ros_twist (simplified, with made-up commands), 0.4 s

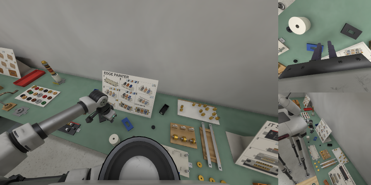R 506 186 119, 1 1 -100, 51 86 1, 21. Base. Head 0 49. Camera 248 0 678, 66 0 -75, 0 -100 0

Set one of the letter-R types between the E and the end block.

twist: {linear: {x: 0.065, y: -0.257, z: 0.001}, angular: {x: 0.01, y: -0.01, z: -1.49}}
gripper: {position: 0.021}
cmd_vel: {linear: {x: 0.000, y: 0.000}, angular: {z: 0.000}}
head: {pan: 0.00, tilt: 0.00}
